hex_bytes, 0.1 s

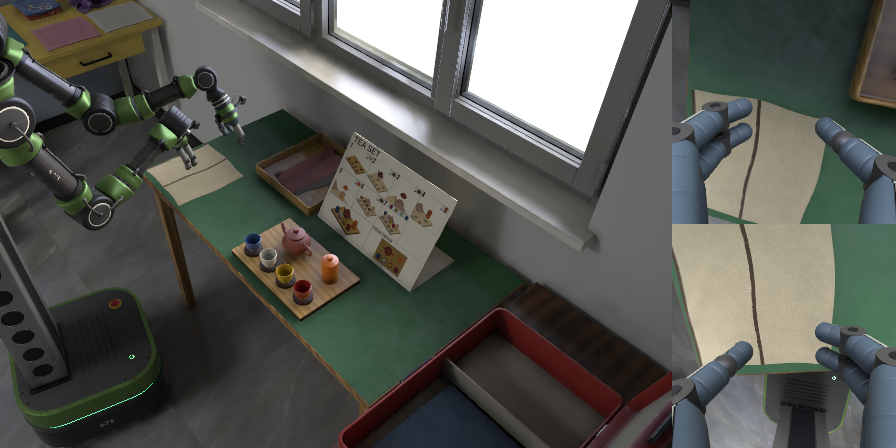R -492 1208 1583, 7 97 21, 61 13 -79, 52, tips 0 -35 145, 12 34 146, -12 34 147. L -348 1205 1707, 4 96 27, 70 17 -69, 52, tips 0 35 145, 12 -34 147, -12 -34 147. Base. Camera 1338, 0 69 73, 100 0 0

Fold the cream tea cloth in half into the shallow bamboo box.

7D97DA83B7E57F081B9618008008008008008008008008007DA7DB83F7DE7D07E3961800800800800800800800800800800800800
